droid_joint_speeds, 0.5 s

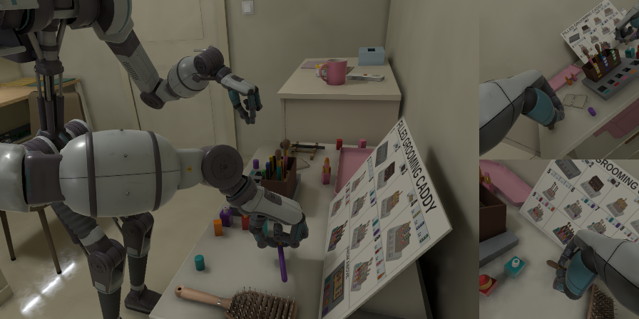R joints 65 51 -70 95 42 -47 40, 740 -241 33, -1 3 -100, 97 23 0, 0, tips 24 44 133, 27 71 136, 9 55 79. L joints 8 36 -4 136 22 -68 20, 533 249 154, 23 -4 -97, -96 17 -23, 0, tips 21 -49 153, 25 -65 155, 9 -54 86. Torso joints 517. Base. Camera 864 -794 528, -31 84 -44, 95 31 -7

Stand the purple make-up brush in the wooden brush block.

[0.08, 0.12, 0.12, 0.12, 0.77, 0.16, -0.11, 1.00, 0.000, 0.000, 0.000, 0.000, 0.000, 0.000, 0.000, 0.000, 0.000, 0.00, 0.00, 0.00, 0.00, 0.00, 0.00, 0.00, 1.00, 0.000, 0.000, 0.000, 0.000, 0.000, 0.000, 0.000, 0.000, 0.000, 0.000, 0.000, 0.000, 0.000]
